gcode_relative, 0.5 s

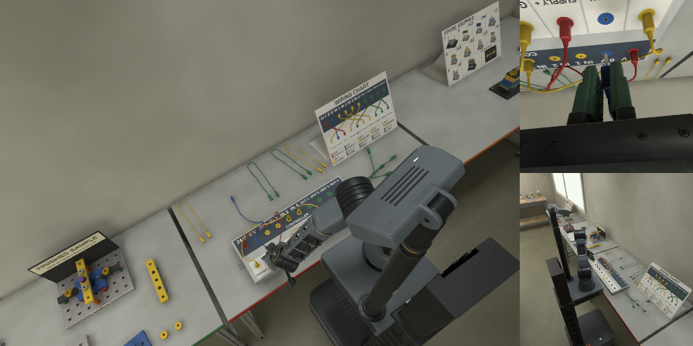R 275 346 141, 52 7 -85, -14 99 -1, 12. Base. Camera -161 479 1287, 55 -20 -81, -51 -85 -13

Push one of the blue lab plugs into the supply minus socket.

G91 G1 X13.3 Y3.3 Z-35.2 A-0.2 B0.7 C0.6 S0.0
